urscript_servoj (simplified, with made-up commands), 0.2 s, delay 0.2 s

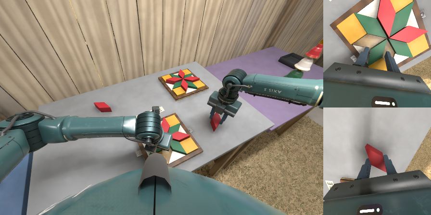R joints 78 48 -99 92 -99 73 -93, 481 -260 46, 0 0 -100, -67 -74 0, 37. L joints 60 21 -89 114 -134 87 71, 365 4 42, 24 -9 -97, -36 -93 0, 47. Torso joints 437. Base. Head -2 48. Camera 108 -3 543, 67 -2 -74, -3 -100 0
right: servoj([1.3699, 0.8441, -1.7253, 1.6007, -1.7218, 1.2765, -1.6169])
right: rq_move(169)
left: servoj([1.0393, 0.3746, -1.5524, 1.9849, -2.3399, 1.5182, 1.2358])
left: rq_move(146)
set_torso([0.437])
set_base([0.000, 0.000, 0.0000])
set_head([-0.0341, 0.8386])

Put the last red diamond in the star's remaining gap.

right: servoj([1.4760, 0.8247, -1.7343, 1.8002, -1.6854, 1.3606, -1.5217])
right: rq_move(255)
left: servoj([1.1327, 0.4881, -1.4747, 2.0064, -2.1606, 1.5039, 0.9995])
set_torso([0.435])
set_base([0.000, 0.000, 0.0003])
